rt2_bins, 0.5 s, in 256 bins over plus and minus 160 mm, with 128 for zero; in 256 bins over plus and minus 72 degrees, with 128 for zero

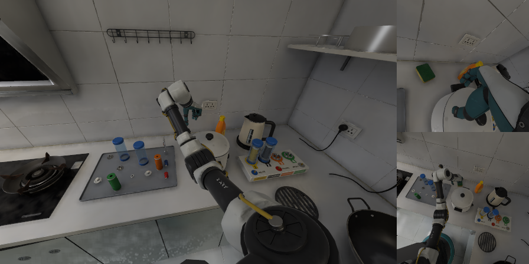R 560 -513 1072, 0 0 -100, 24 -97 0, 58, tips 14 10 124, 24 83 125, 6 83 125, -10 40 66, -22 39 59. Base. Head -45 34. Camera 74 -70 1465, 56 -59 -58, -71 -71 2

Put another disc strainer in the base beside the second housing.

0 128 128 128 128 128 128 101 128 128 128 128 128 128 128 128 128 128 128 128 128 128 128 149 165 157 128 128
